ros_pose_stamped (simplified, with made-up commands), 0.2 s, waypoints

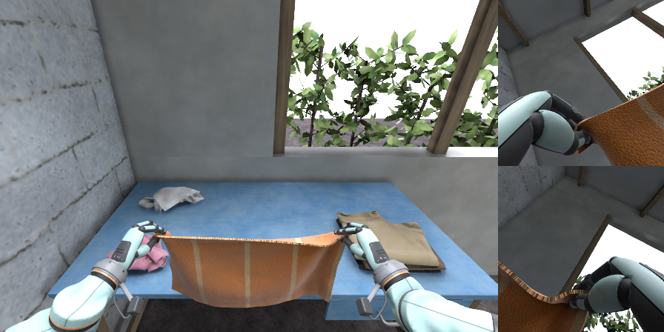R 543 -217 1097, 80 37 -47, 50 0 86, 0, tips 13 38 105, 19 44 106, 3 41 105. L 542 213 1098, 80 -38 -48, -51 1 -86, 0, tips 11 -38 103, 19 -45 105, 3 -43 104. Base. Head 0 24. Camera 107 0 1499, 89 0 -45, 0 -100 0
right_pose: {position: {x: 0.5426, y: -0.2175, z: 1.0972}, orientation: {x: 0.536, y: 0.668, z: 0.461, w: 0.231}}
right_gripper: {position: 0.0000}
right_thumb: {thumb_x: 0.0131, thumb_y: 0.0383, thumb_z: 0.1046}
right_index: {index_x: 0.0189, index_y: 0.0435, index_z: 0.1059}
right_middle: {middle_x: 0.0034, middle_y: 0.0408, middle_z: 0.1052}
left_pose: {position: {x: 0.5425, y: 0.2134, z: 1.0978}, orientation: {x: -0.535, y: 0.672, z: -0.460, w: 0.226}}
left_gripper: {position: 0.0000}
left_thumb: {thumb_x: 0.0110, thumb_y: -0.0381, thumb_z: 0.1027}
left_index: {index_x: 0.0190, index_y: -0.0448, index_z: 0.1052}
left_middle: {middle_x: 0.0025, middle_y: -0.0426, middle_z: 0.1040}
base: {forward: 0.0000, left: 0.0000, turn_left: 0.000}
head: {pan: 0.002, tilt: 0.422}

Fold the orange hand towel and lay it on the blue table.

right_pose: {position: {x: 0.5428, y: -0.2176, z: 1.0766}, orientation: {x: 0.536, y: 0.668, z: 0.461, w: 0.231}}
right_thumb: {thumb_x: 0.0194, thumb_y: 0.0789, thumb_z: 0.0756}
right_index: {index_x: 0.0134, index_y: 0.0134, index_z: 0.0866}
right_middle: {middle_x: 0.0053, middle_y: 0.0261, middle_z: 0.0963}
left_pose: {position: {x: 0.5427, y: 0.2133, z: 1.0773}, orientation: {x: -0.534, y: 0.671, z: -0.461, w: 0.227}}
left_thumb: {thumb_x: 0.0189, thumb_y: -0.0728, thumb_z: 0.0779}
left_index: {index_x: 0.0151, index_y: -0.0188, index_z: 0.0893}
left_middle: {middle_x: 0.0046, middle_y: -0.0309, middle_z: 0.0972}
base: {forward: -0.0001, left: 0.0000, turn_left: 0.000}
